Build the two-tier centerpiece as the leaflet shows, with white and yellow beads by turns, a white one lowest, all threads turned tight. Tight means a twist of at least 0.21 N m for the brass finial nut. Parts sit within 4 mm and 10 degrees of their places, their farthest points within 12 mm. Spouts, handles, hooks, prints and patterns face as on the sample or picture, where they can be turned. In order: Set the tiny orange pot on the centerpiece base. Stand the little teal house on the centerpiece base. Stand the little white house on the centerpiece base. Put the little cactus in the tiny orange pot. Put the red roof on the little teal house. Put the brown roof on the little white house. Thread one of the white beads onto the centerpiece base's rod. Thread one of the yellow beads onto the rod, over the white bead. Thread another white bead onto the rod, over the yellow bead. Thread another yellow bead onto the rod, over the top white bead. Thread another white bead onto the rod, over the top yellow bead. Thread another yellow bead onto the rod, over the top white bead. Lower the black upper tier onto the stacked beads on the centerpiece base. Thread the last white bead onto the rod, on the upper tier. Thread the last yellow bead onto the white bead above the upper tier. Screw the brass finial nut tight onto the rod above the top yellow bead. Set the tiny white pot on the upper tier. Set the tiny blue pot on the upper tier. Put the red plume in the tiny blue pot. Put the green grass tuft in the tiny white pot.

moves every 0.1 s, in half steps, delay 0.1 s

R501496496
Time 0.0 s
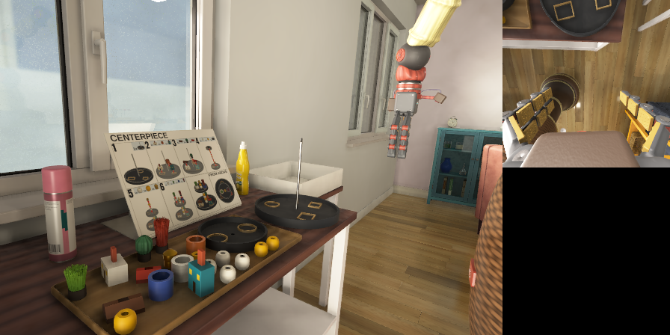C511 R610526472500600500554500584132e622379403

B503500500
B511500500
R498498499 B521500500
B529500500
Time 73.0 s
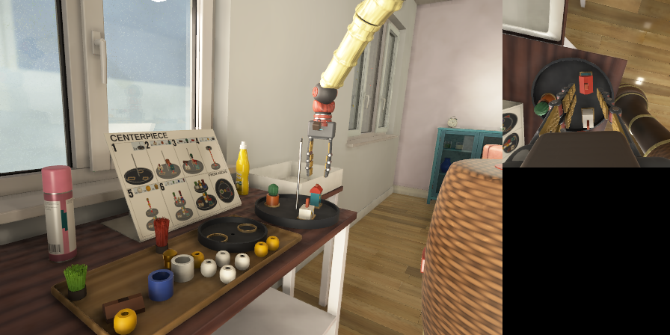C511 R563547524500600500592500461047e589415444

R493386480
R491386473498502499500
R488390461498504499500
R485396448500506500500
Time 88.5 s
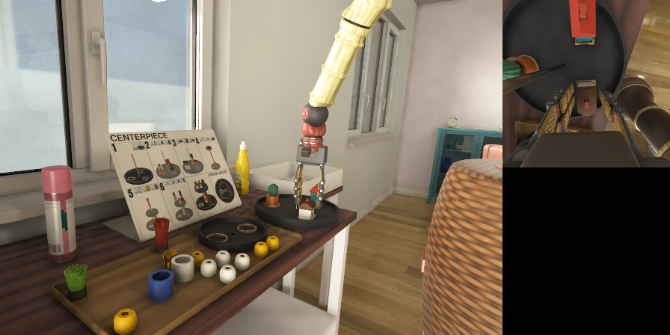C511 R550569494500600500592500462054e578416436

hold
R501476498
R499454496500500500489
R490432485500502500500
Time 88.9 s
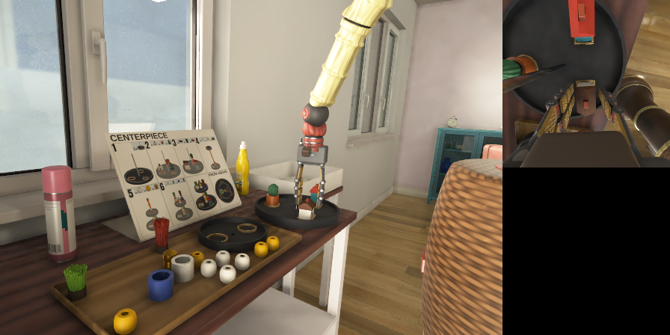C511 R550568494500600499592499462054e579415436

R480426468500506500500
R461434446500510500500
R445452425500514500500
R436474413498516499500
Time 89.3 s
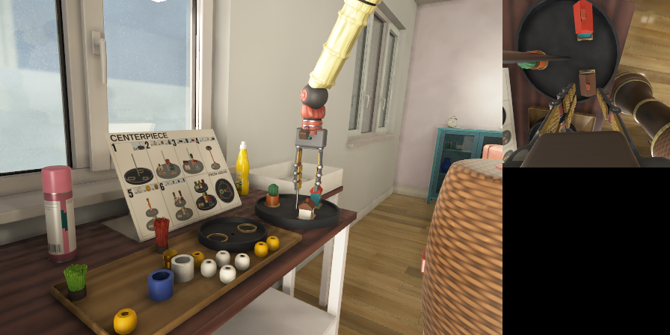C511 R546554488500600500591500458042e578404428

R435486410498518499500
R435496410498518499500
R435498412499518502500
R435502410499518502500
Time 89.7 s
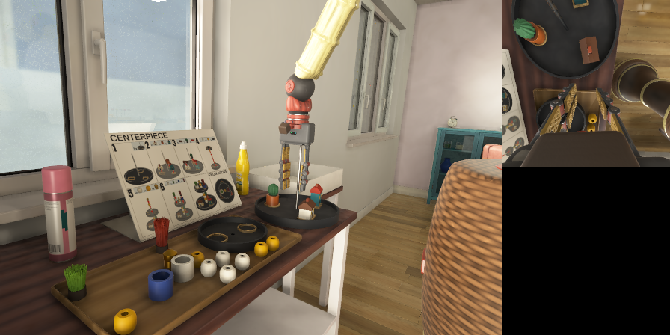C511 R532550470501600500585499447043e571399417

R435502410499518502500
R433502410498516501500
R435502410498516501500
R435502410500518500500
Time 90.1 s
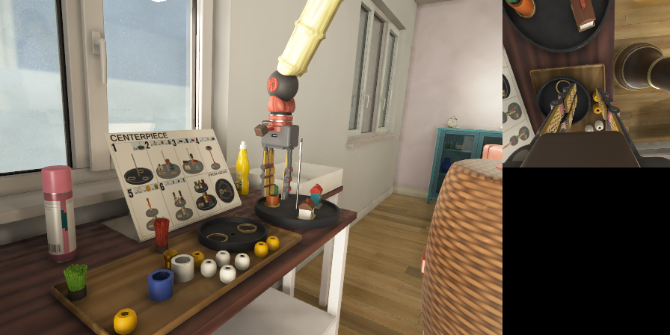C511 R519551454500600501578500438043e563398408

R435502410500518500500
R435504412498518501500
R436508413498518501500
R438518415499518502500
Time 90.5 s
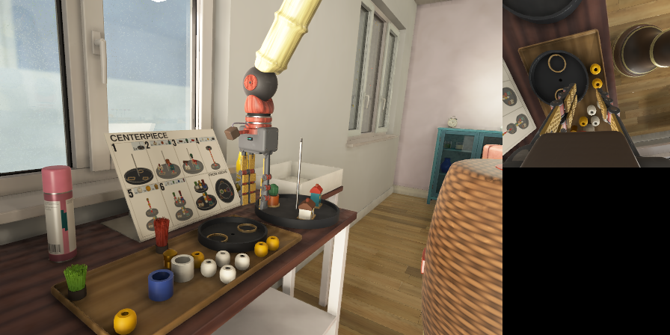C511 R504552435501600501569500428043e555399398

R441528420499516502500
R450548431498512501500
R463564447498510501500
R481562472
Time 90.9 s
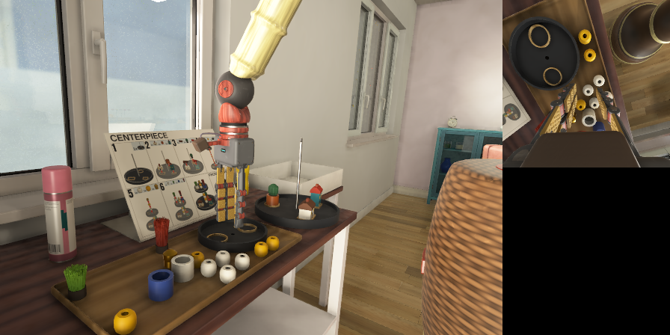C511 R491557417501600501560500420043e545404390

R494548492
R503524503
R503506503
hold
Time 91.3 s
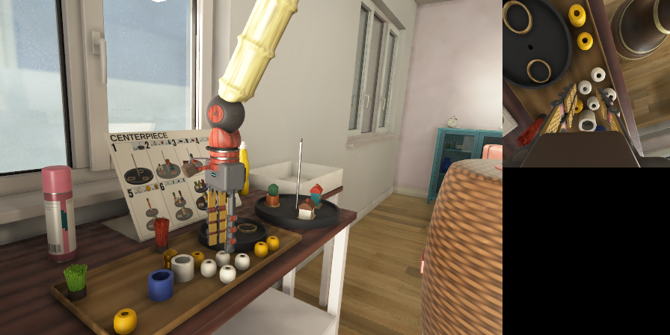C511 R486570412501600500557499418043e539412390

hold
hold
hold
R503498503500502500500
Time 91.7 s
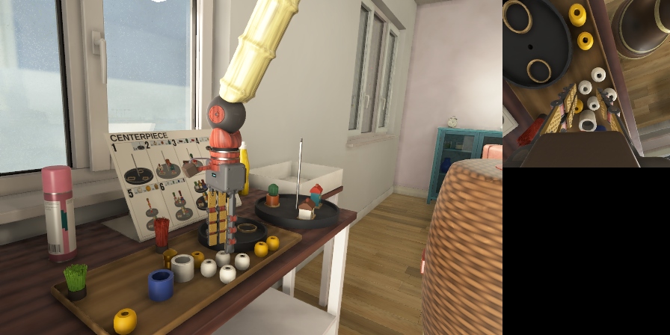C511 R486570412500600500557500418043e539412390

R505498505
hold
hold
hold
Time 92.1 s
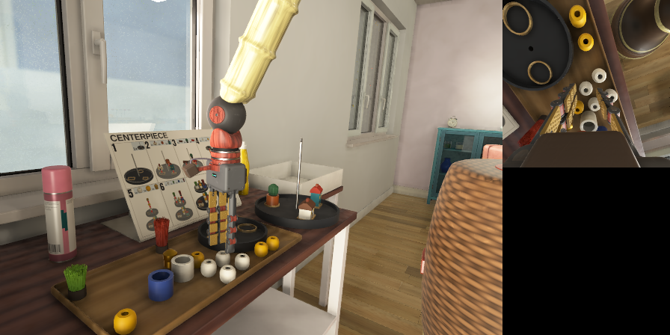C511 R487570413500600500557500418043e539412390

R502506501
R502516501
R504526501
R502528501
R504526501
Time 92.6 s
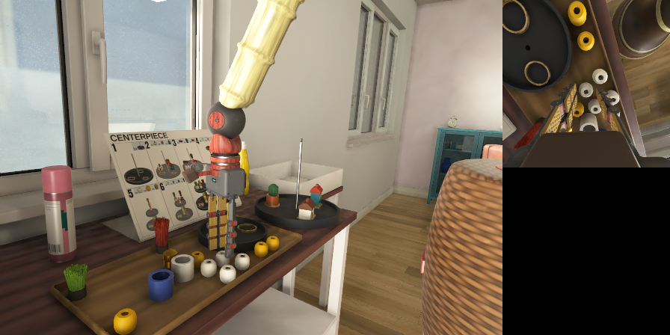C511 R486574413500600500557499418043e537415391

R502520501
R502510501
hold
hold
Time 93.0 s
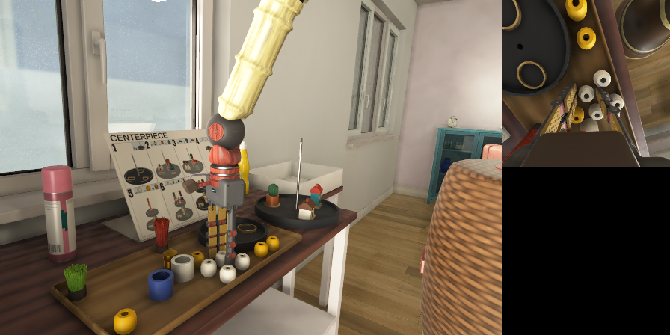C511 R486579413500600500557499418043e536419392

R504494499500500500486
hold
R502496501
hold
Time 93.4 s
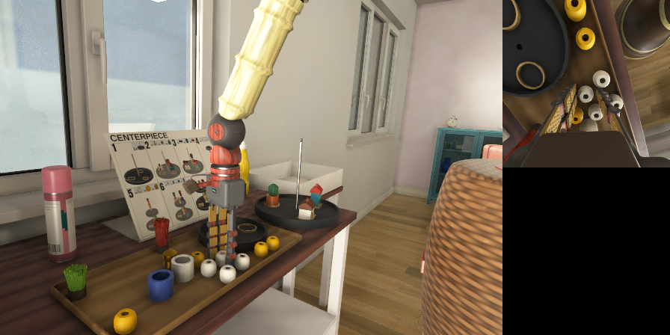C511 R487579412501600500557499418043e536419391

hold
hold
hold
hold
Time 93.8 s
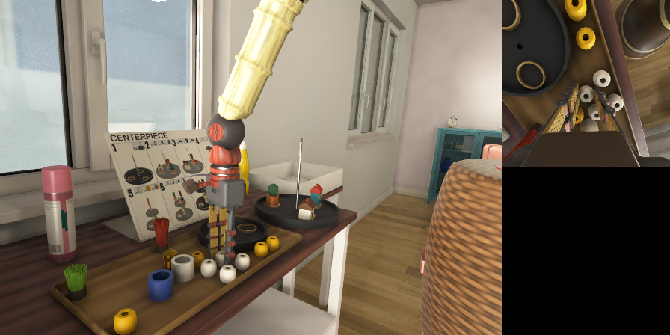C511 R486579413501600500557499418032e536419391

hold
R502476501
R503452503
R510424515501496502500
R521408530499494502500
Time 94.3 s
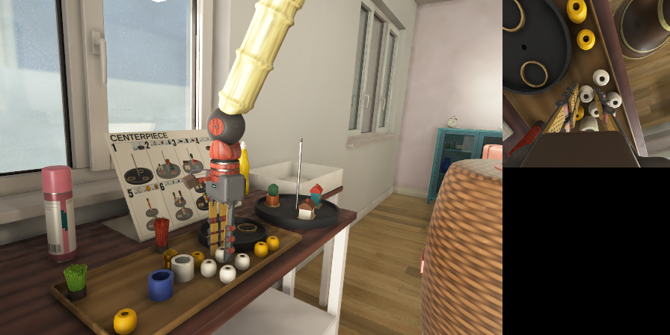C511 R486575413500600500557500418031e537415391

R532406552500492500500
R540416569499490498500
R545428580499488498500
R547434587500488500500
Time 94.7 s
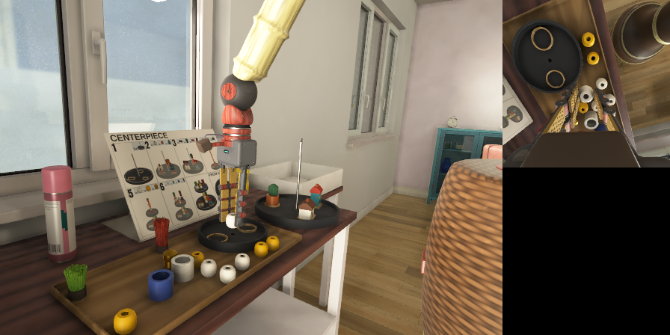C511 R493556422500600500561500421031e548402393

R551442588500488500500
R553444589501488498500
R552446591501486498500
R552446593502486499500
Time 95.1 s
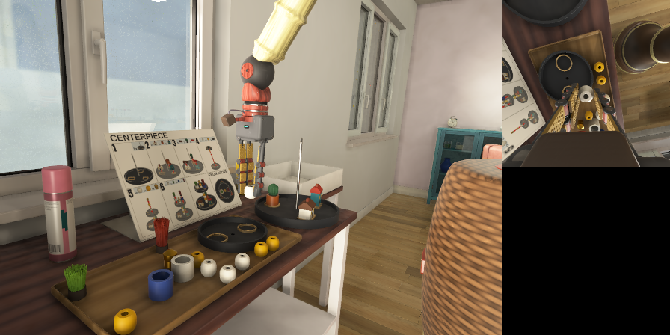C511 R503544441499600499568500427031e559395400

R552446593502486501500
R550446590500488500500
R552446591501488498500
R552448591501486498500
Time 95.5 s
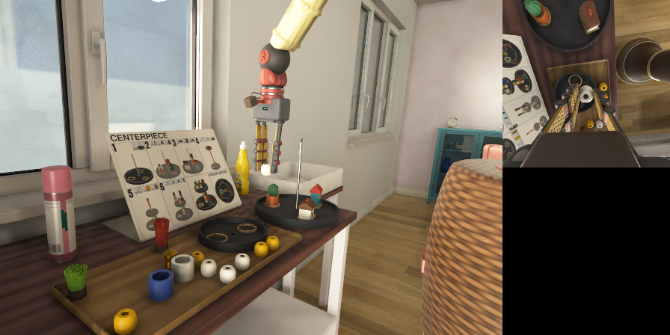C511 R514533460499600499575500434031e568391406

R550446590502486499500
R551446588502488499500
R551446588502488501500
R551448588500486500500
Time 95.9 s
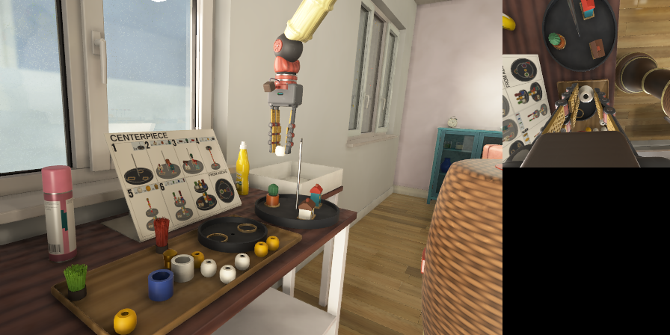C511 R525522479500600500581500441031e575389412

R551446588501486498500
R549446588502488499500
R550448586502488499500
R550448584500486500500
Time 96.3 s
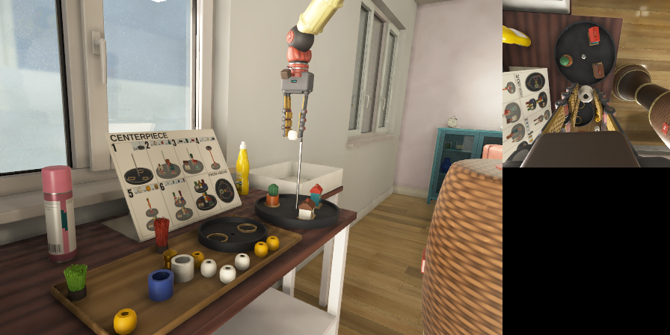C511 R535512499499600500586500449031e581390419

R543462572500488500500
R534480557502492499500
R519504530502496499500
R506518508
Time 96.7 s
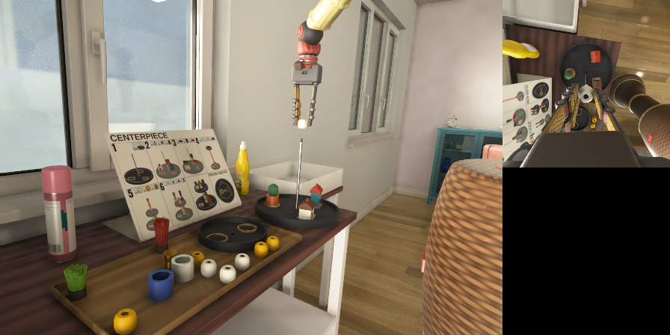C511 R545504515500600499590500457031e585393427

R501516496
R499504496
hold
hold
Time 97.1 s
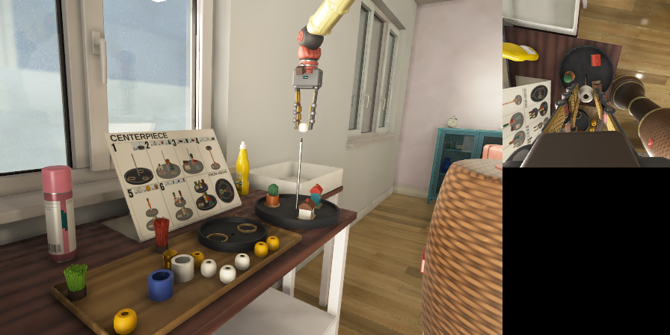C511 R546508516500600500590500457031e585394428

hold
hold
R500496494
R500494492
hold
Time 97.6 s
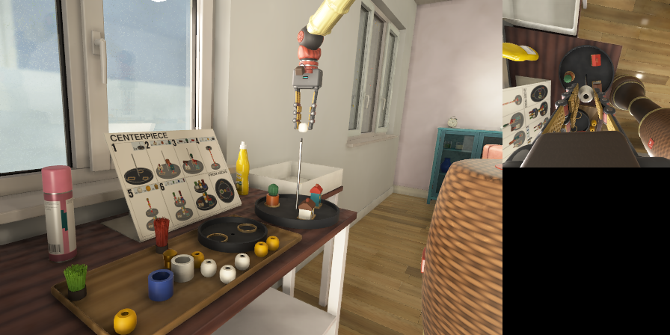C511 R545508516500600500590500457031e585394428

hold
hold
hold
R495508488
R491518479
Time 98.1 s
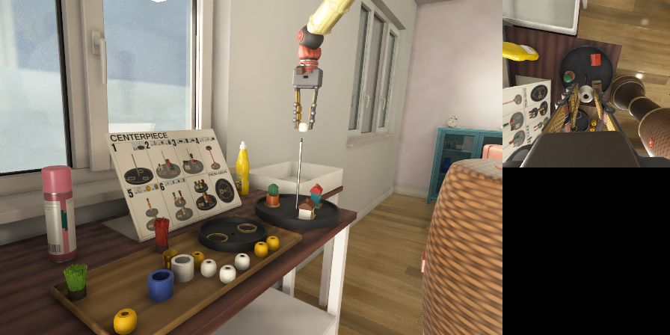C511 R545508515500600500590500457031e585394428

R494522478
R497520487
R500526494
R501534496502500499500
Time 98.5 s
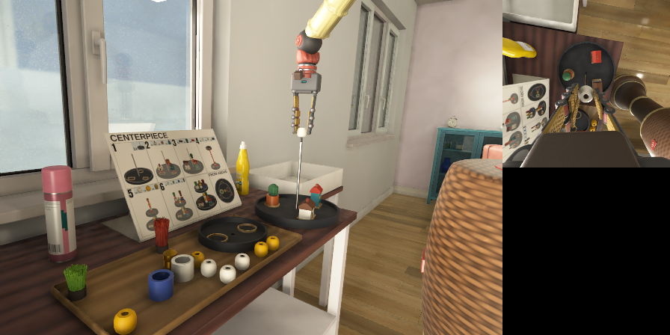C511 R544512512500600500590500457031e584394427

R501546496512500495500
R500556494523500490500
R501562490531500485500
R499566489535500485500
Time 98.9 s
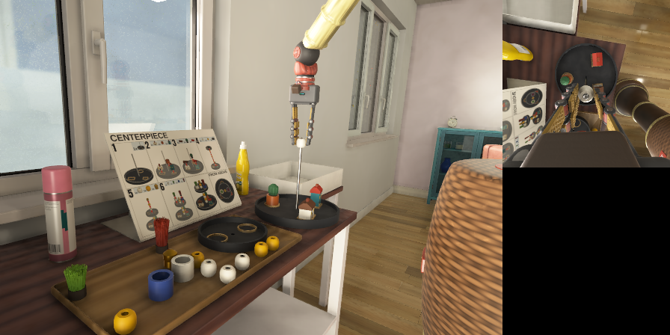C511 R544523512504600508590500457032e582397427

R500566492535500485500
R500568492533500484500
R500572494523498490500
R499576496514498495500
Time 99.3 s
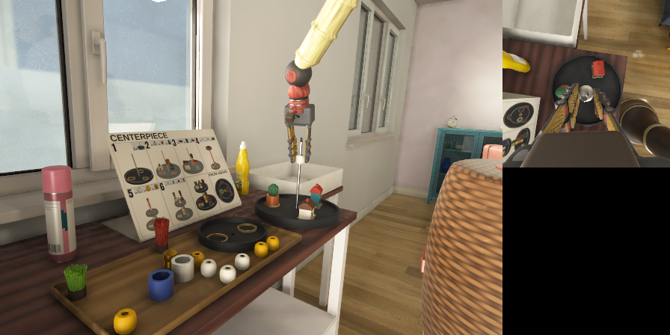C511 R543535511514595528590500457032e575401423

R503576497
R503578497
R501578498
R501578496
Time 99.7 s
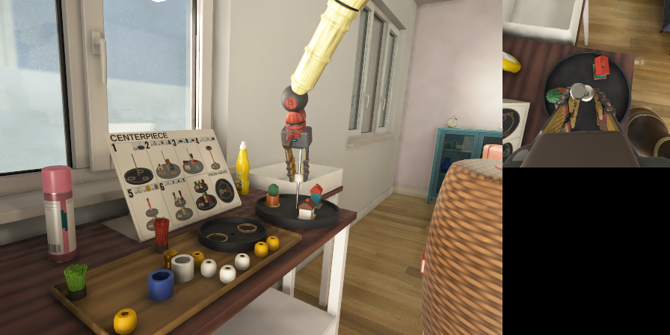C511 R543552511517592536591500457031e570412427

R501574496
R501570496
R501554498
R501534496
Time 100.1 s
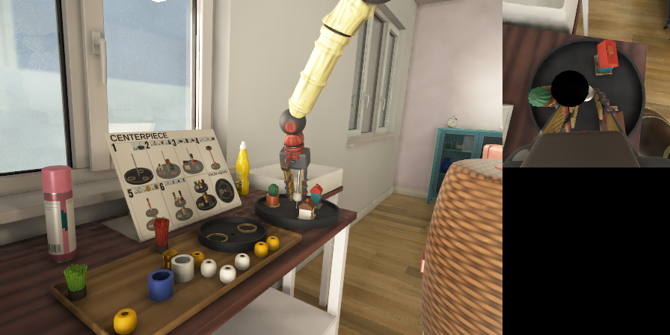C511 R543571511517592536590500457031e567425431

R501512498
hold
hold
R501498496500500500511
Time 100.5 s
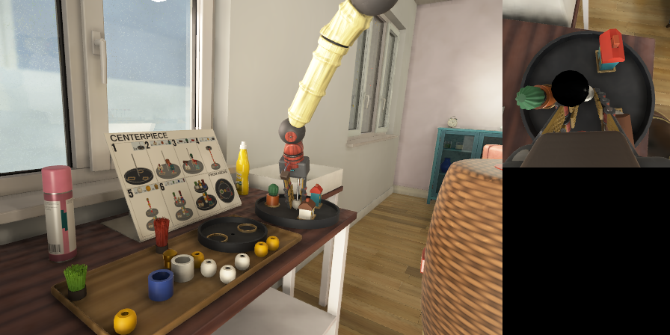C511 R543576511517591537591500457031e567429432

hold
hold
hold
hold
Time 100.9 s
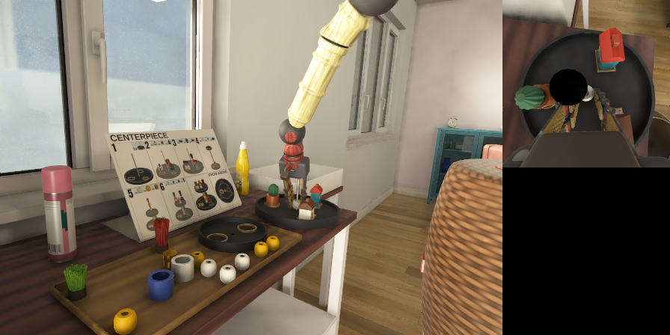C511 R543576511517592536591500457031e567429432

hold
hold
hold
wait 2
R499478489
